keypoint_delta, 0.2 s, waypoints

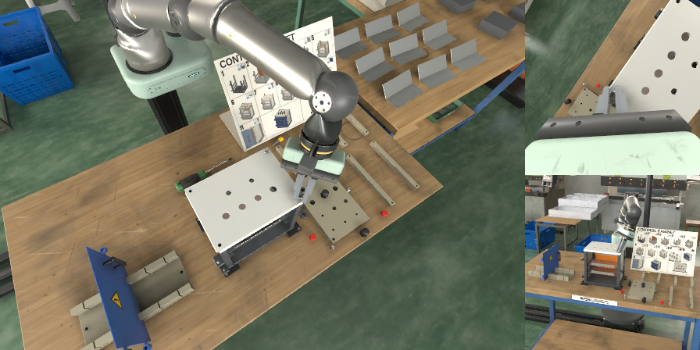R 92 511 227, -12 93 -36, -95 0 32, 9. Base. Camera 750, 2 88 47, 100 -2 0

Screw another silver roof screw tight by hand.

R499501499513500496487500504 B500500500
